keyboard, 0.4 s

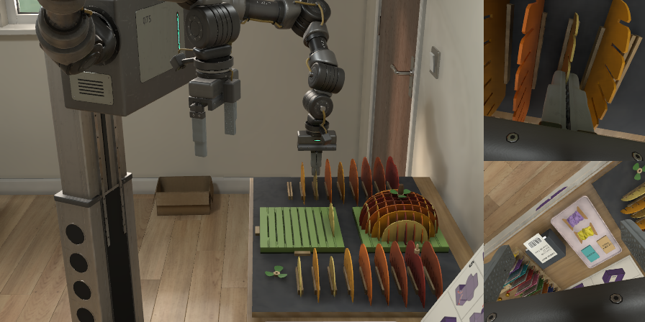R -54 439 1158, 0 100 0, 42 0 91, 110. L 207 802 1830, 0 100 1, -100 0 2, 1. Base. Camera 888, -1 39 92, 100 2 0

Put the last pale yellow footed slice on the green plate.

L> a2 r62 s4 x1
